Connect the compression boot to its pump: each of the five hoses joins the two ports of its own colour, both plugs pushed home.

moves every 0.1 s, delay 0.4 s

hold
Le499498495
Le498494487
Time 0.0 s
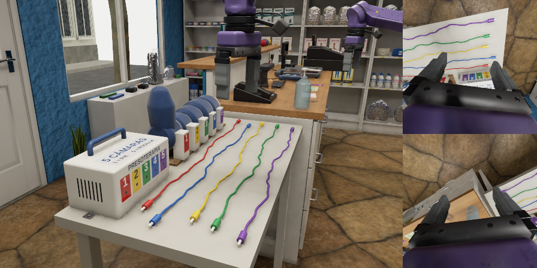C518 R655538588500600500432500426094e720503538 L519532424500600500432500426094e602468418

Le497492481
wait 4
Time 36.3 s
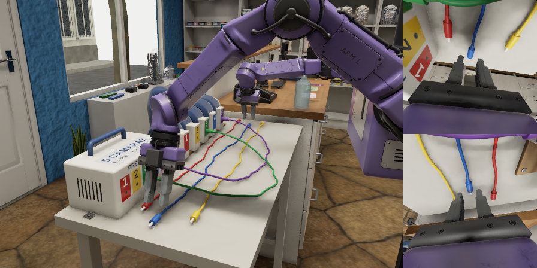C518 R552593594513594531408500538028e629532576 L473592411486594469592500460028e539489397

R500517501 L500517500
R500513500 L501513500
R500507500500500500500 L500507500
hold
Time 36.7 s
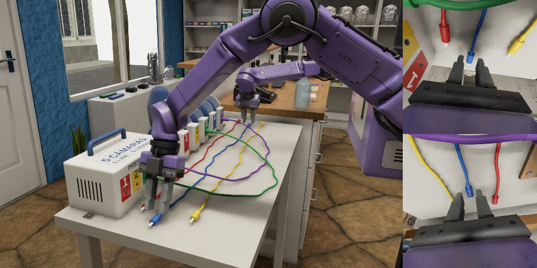C518 R552599595513594532408500539028e628533576 L473599411487594469592500461028e537492398

hold
R500500500500500500472 L500500500500500500472
hold
hold
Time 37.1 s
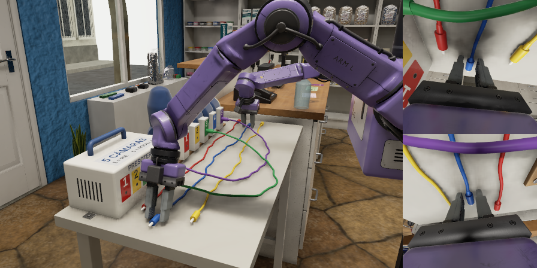C518 R552602595513594532408500539028e627534576 L473602411487594468592500461028e536494399

hold
hold
hold
R500495499 L500495500
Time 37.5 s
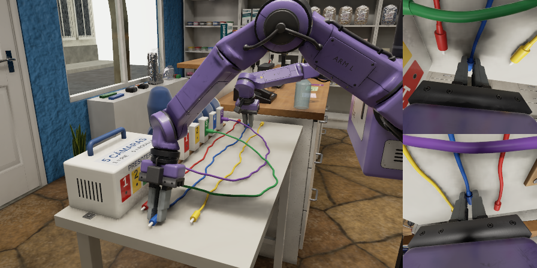C518 R552602595513594532408500539014e627534576 L473602411487594468592500461014e535494399

R500489499 L500491500
R500481500500495500500 L500484500500505500500
R499476500500490500500 L500480500500510500500
R498471498500484500500 L500475501500516500500e510483484
R496469494500481500500 L500473504500519500500e510482482
R492470488500478500500 L502474508500522500500e511483482
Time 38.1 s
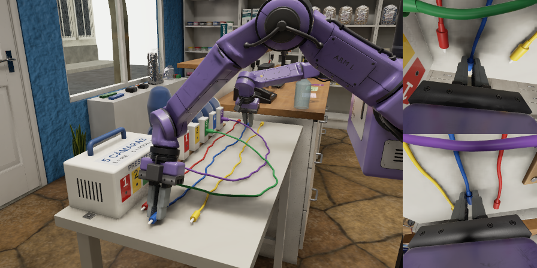C518 R552600595513594532408500539014e627534576 L473601411487594468592500461014e536494399

R489474482500478500500 L503475512500522500500
R486481477500477499500 L505479517500522500500
R484487473500478499500 L506482521500522500500
R483493471500477500500 L508488525500522500500
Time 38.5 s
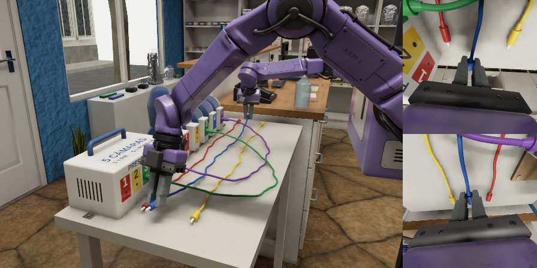C518 R551589593505594534401500517014e632531576 L473591412480594472581500441014e540486393

R483497469499478500500 L509492527500522499500
R483499469499478500500 L509496528500522499500e501498494
R482499469499478500500 L510498528501523500500
R482500468499477501500 L509500528501523500500
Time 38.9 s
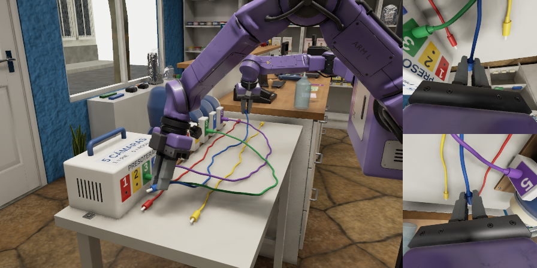C518 R545583584496594535401500489014e631530576 L475584419473594479562500421014e544482390

R483500468499477501500 L509501528501522500500
R483501468500478500500 L509501529500522500500
R482502469500478500500 L509503529500522500500
R480504470500478500500e485503498 L507505530500522500500e493508498
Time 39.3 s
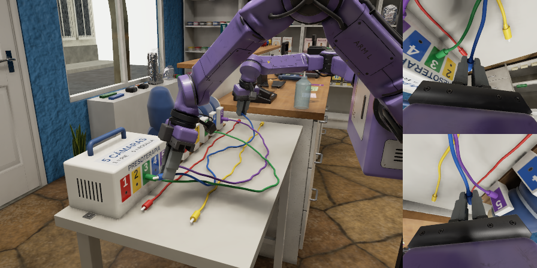C518 R539583573487594532408500462014e628529576 L478583429468594487537500407014e544481388

R479506472499477500500 L504508528501522500500
R480509478500477500500 L500510524501522500500
R481511484500478500500 L496512519501523500500
R484513492500478501500 L494512514500523500500
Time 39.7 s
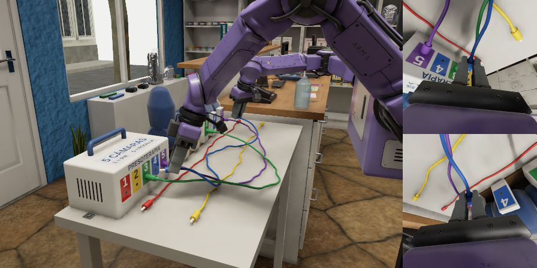C518 R534583563480594528420500440014e625528575 L481584438466594495514500401014e544482389

R486513497499478501500 L493511509500522500500
R490511501500480501500 L494509506500519500500
R493507501500484500500 L495506504500515500500
R496504501500491500500 L497503502500510500500e494509491
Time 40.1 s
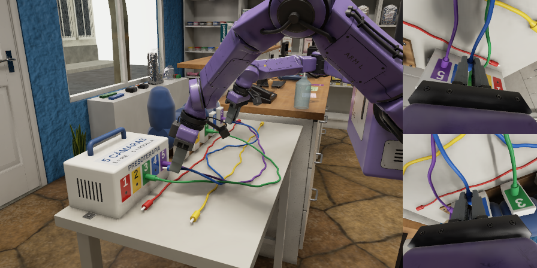C518 R526587555473594520442500418014e619530575 L481588447466594506482500402014e538488387

R498502500500496500500
R500500500
hold
hold
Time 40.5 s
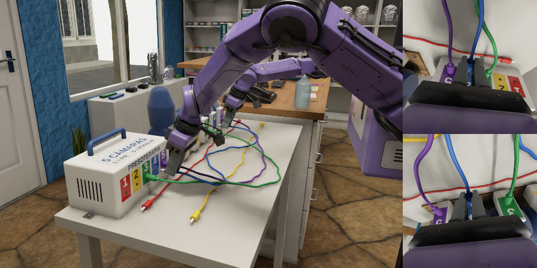C518 R523590556469594514460500408014e619531575 L479590449468594512464500407014e536492384

R498500504 L497500499
R496500507 L494500498
R494500507 L492500499
R494500505 L492500501
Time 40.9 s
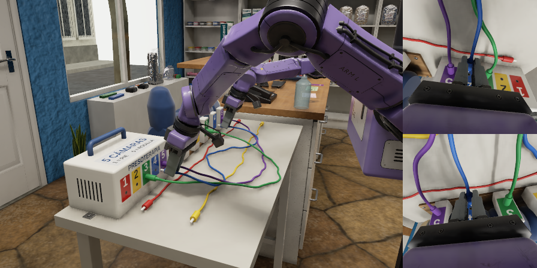C518 R523591556468594513462500408014e619531575 L479590449469594513461500408014e535493383

R493500504 L492500502
R492500504 L492500503
R490500504 L490500504
R490500504 L490500504
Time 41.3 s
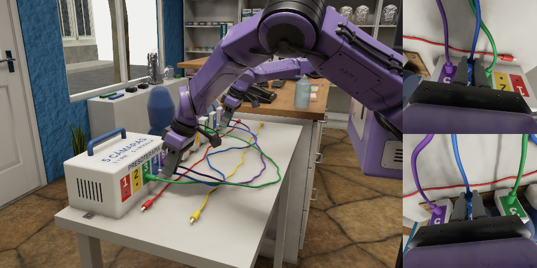C518 R521591558469594513461500408014e618531575 L476591448469594513461500408014e534494383

R491500504 L491499504
R493500503
hold
hold
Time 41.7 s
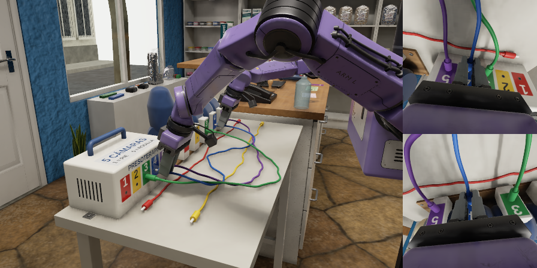C518 R519591559469594513461500408014e617531574 L474591449469594513462500408014e533496384

hold
R489501505 L489501505
R483502508 L483502508
R480502509 L479502509
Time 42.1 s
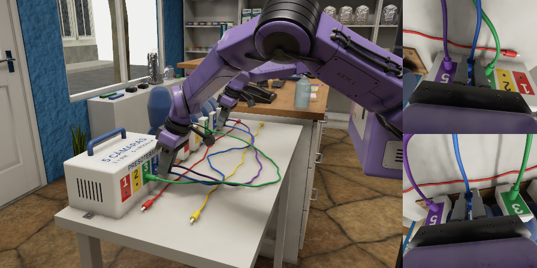C518 R518591559469594513461500408014e615531574 L473591449469594513461500408014e533497384

R478503509 L478503510e495510504
R479503509
R484503507 L483503508
R491501505 L490501505
R497500502 L497500502502500503500
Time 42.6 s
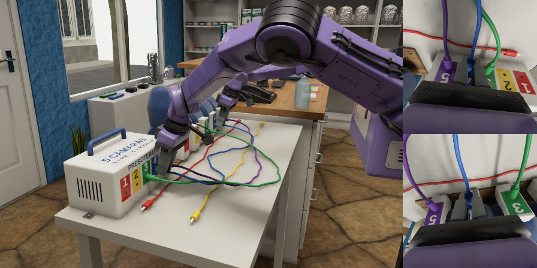C518 R517591559471595512461500408014e612530573 L473590450471595512461500408014e532499386

R501500500e513503504 L501500500
R504500499 L504500499
R504499498 L504499498
hold
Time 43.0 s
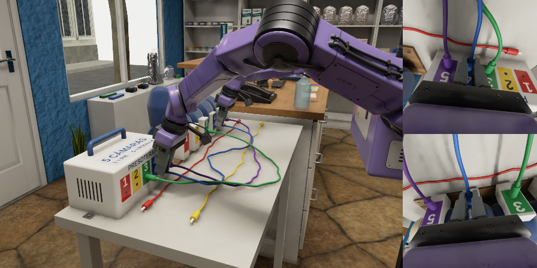C518 R516591560471595512461500408014e612530573 L471591450471595512462499408014e531500386

hold
hold
R502498499500500500500 L502498499500500500500 B500500500
hold
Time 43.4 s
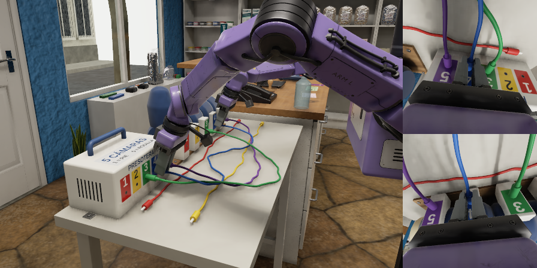C518 R516591560468594513462500408014e615531574 L471591450468594513462500408014e532497384

hold
hold
R501499499 L501499499
hold
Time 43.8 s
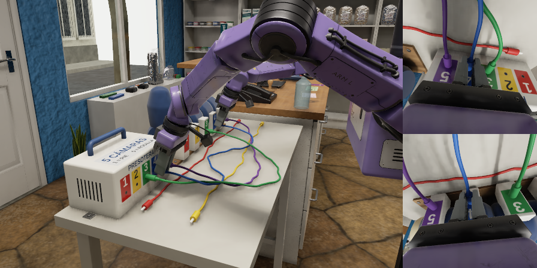C518 R516591560468594513462500408014e615531574 L471591450468594513462500408014e532497384

hold
hold
R501499499500500500514 L501499499500500500514
hold
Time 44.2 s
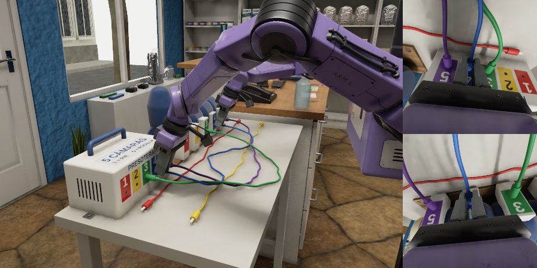C518 R516591560468594513462500408014e615531574 L471591450468594513462500408014e532497384

hold
hold
R501499501 L501500500
R504495499 L503498500
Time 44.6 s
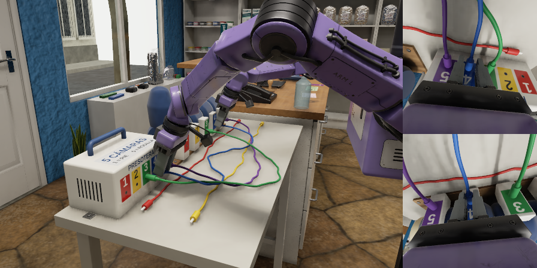C518 R516591560468594513462500408028e615531574 L472591450468594513462500408028e532497384

R507489498500501500500 L505494499500499500500
R509482498500506500500 L506490498500495500500
R510477501500511500500 L505487496500490500500
R513476508500516499500 L504484495500484500500
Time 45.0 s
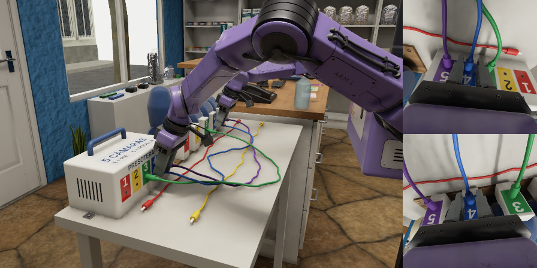C518 R517590560468594513462500408028e615531574 L472590450468594513462500408028e533496384

R516477517500519500516 L504483494500480500533
R518483525500522500500 L504482492500478500500
R518490530500523500500 L503484490500477500500e511486509
R517496532500523499500 L501486487500477500500
